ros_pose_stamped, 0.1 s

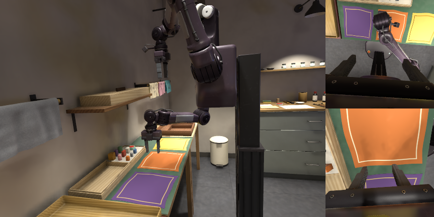R 402 19 102, 1 -1 -100, -100 0 -1, 57. L 307 21 527, 0 0 -100, 0 -100 0, 110. Base. Camera 39 978 519, 28 -95 -17, -96 -27 -7
right_pose: {position: {x: 0.4016, y: 0.0186, z: 0.1023}, orientation: {x: 0.705, y: -0.709, z: 0.007, w: 0.001}}
right_gripper: {position: 0.0572}
left_pose: {position: {x: 0.3070, y: 0.0214, z: 0.5269}, orientation: {x: -1.000, y: 0.000, z: 0.001, w: 0.001}}
left_gripper: {position: 0.1100}
base: {forward: 0.0000, left: 0.0000, turn_left: 0.000}

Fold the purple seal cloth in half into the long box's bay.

right_pose: {position: {x: 0.3983, y: 0.0214, z: 0.1027}, orientation: {x: 0.697, y: -0.717, z: 0.000, w: 0.000}}
left_pose: {position: {x: 0.3071, y: 0.0211, z: 0.5269}, orientation: {x: -1.000, y: 0.000, z: 0.001, w: 0.001}}
